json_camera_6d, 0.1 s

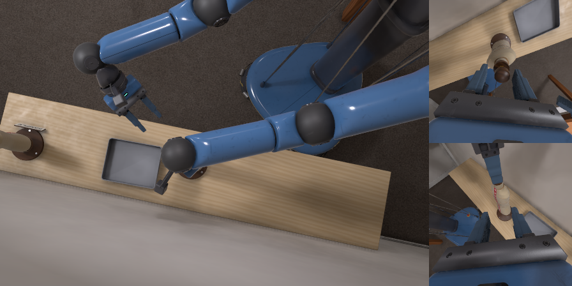R -177 -63 1054, 52 61 60, -73 68 -6, 45. L -78 44 1059, -1 8 100, -71 -70 5, 52. Base. Camera 1389, 0 -9 -100
{"right": {"position": [-0.177, -0.063, 1.054], "rotation": [0.445, 0.403, -0.800, -0.729, 0.682, -0.062], "gripper": 0.045}, "left": {"position": [-0.078, 0.044, 1.059], "rotation": [-0.703, 0.709, -0.063, -0.712, -0.700, 0.055], "gripper": 0.052}, "base": [0.000, 0.000, 0.000]}

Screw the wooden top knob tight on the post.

{"right": {"position": [-0.178, -0.063, 1.054], "rotation": [0.444, 0.403, -0.800, -0.729, 0.682, -0.062], "gripper": 0.045}, "left": {"position": [-0.079, 0.044, 1.059], "rotation": [-0.702, 0.710, -0.063, -0.712, -0.700, 0.055], "gripper": 0.052}, "base": [0.000, 0.000, 0.000]}
